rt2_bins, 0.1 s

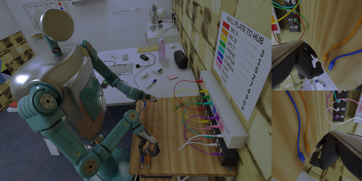R 404 -210 34, -15 -66 -73, 98 -2 -17, 8, tips 18 31 106, 18 64 108, 6 43 74. L 405 220 34, -12 67 -73, -98 2 17, 7, tips 17 -31 106, 18 -63 108, 6 -43 74. Base. Camera 485 -621 778, -15 78 -60, 99 7 -15

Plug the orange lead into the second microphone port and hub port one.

0 128 128 127 128 128 128 235 128 128 128 128 128 128 128 128 128 128 128 127 128 128 128 236 128 128 128 128 128 128 128 128 128 128 128 128
